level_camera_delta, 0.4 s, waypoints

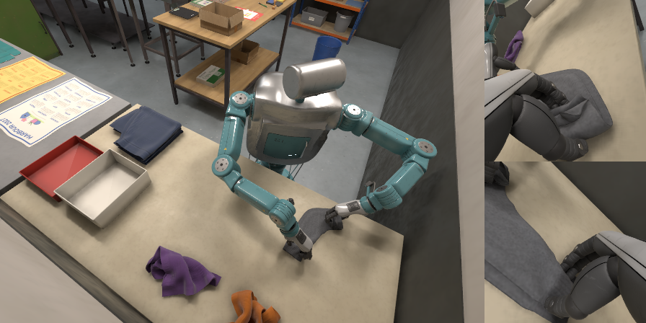R 270 867 271, -1 100 1, 80 1 -60, 38, tips 15 20 124, 21 73 125, 5 73 125. L 455 864 396, -4 100 -1, 99 4 13, 50, tips 15 -14 124, 21 -79 125, 4 -80 125. Base. Camera 1684, 6 79 61, 100 -7 0

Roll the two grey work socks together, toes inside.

R500502500500500500501t500499500i500501500m499500501 L506500501500500500485t500491500i500508500m500508500 B500500500
